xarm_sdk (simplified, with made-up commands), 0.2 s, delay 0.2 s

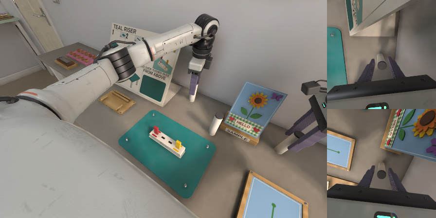R 567 -161 72, 0 0 -100, 98 18 0, 50. L 621 228 72, 8 2 -100, 98 18 8, 50. Base. Camera 134 47 461, 55 41 -73, 59 -81 0
right.set_servo_cartesian([566.6, -160.5, 71.8, -179.8, 0.0, 100.3])
right.set_gripper_position(335)
left.set_servo_cartesian([621.3, 227.6, 71.8, 175.2, -0.2, 100.5])
left.set_gripper_position(330)
base.move(0.0, 0.0, 0.0)

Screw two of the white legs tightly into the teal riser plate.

right.set_servo_cartesian([566.8, -160.7, 71.3, -179.9, 0.0, 100.3])
right.set_gripper_position(162)
left.set_servo_cartesian([621.5, 227.6, 71.7, 175.1, -0.1, 100.4])
left.set_gripper_position(157)
